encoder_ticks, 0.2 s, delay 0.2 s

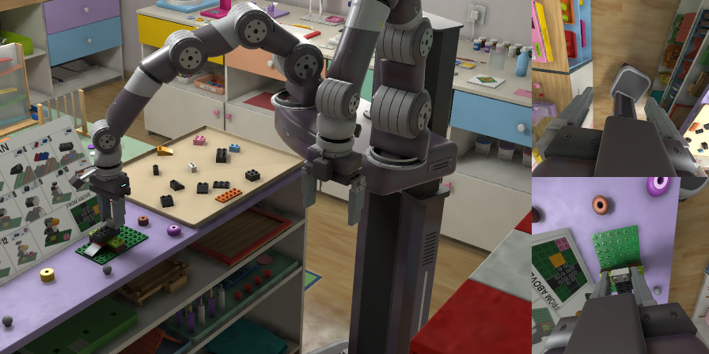R joints 13 53 43 44 1 40 145, 533 -295 834, 1 1 -100, -36 93 1, 38. L joints 21 7 3 137 0 33 -3, 302 280 1075, 0 0 -100, 30 -95 0, 94. Torso joints 775. Base. Camera 1083 1265 1777, -48 -75 -45, -85 53 1
2195,2648,2539,2549,2059,2501,3699,38,2286,2127,2079,3608,2046,2427,2010,94,775,0,0,2048

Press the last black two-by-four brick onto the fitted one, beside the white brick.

2242,2496,2609,2664,2057,2472,3702,38,2286,2126,2079,3609,2046,2427,2011,94,775,0,0,2048
